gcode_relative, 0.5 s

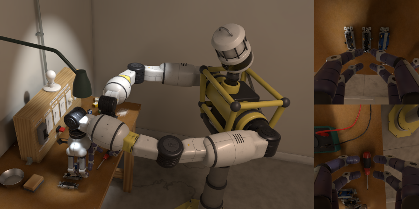R 761 -49 933, 0 0 -100, -84 55 0, 40, tips 29 -33 210, 29 33 211, -29 33 211, -29 -33 211. L 916 121 969, -5 3 -100, -39 -92 0, 22, tips 30 25 234, 29 -23 233, -29 -24 234, -29 24 234. Camera 936 1361 2171, -26 -81 -53, -96 26 8

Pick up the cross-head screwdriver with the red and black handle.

T1 G91 G1 X0.2 Y0.4 Z-28.5 A0.1 B-0.3 C0.5 S40.8
T2 G91 G1 X-0.3 Y-0.6 Z-28.3 A0.0 B0.0 C0.0 S25.9
T2 M100 (thumb) 0.0 4.7 3.1
T2 M100 (index) 0.0 -9.9 3.6
T2 M100 (middle) 0.0 -7.6 3.9
T2 M100 (ring) 0.0 7.6 3.9
